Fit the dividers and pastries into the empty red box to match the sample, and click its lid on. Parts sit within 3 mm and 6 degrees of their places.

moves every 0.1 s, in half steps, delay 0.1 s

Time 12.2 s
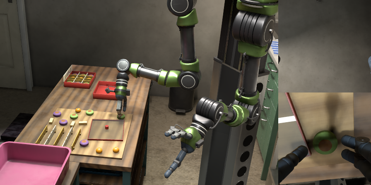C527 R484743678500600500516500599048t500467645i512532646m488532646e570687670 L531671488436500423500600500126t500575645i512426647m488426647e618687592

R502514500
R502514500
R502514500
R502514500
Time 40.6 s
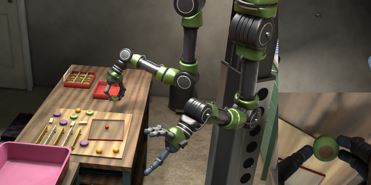C527 R474732702500600499585500553034t500475645i512525646m488526646e567688671 L516671490426500432500600500126t500575645i512426647m488426647e615687582

R452498620502490500500
R452498620502488500500
R452498620500490500500
R450498618500490500500
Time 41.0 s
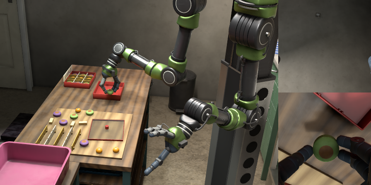C527 R466732722500600500581500559034t500475645i512525646m488526646e551688681 L516671490426500432500600500126t500575645i512426647m488426647e615687582

R454502611502492500500
R459504599502492500500
R469508581
R476512560
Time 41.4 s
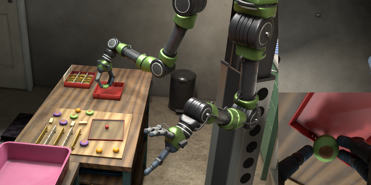C527 R458733739500600499578500562033t500475645i512525646m488526646e537683694 L515671490426500432500600500126t500575645i512426647m488426647e615687582

R488512536502498500500
R494506517
hold
hold
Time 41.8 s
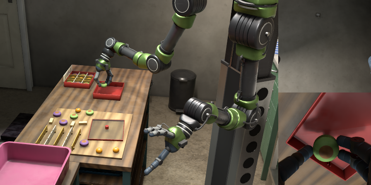C527 R455735748500600500577500564033t500475645i512525646m488526646e532680700 L515671491426500432500600500126t500575645i512426647m488426647e615687582

hold
hold
hold
R503496497
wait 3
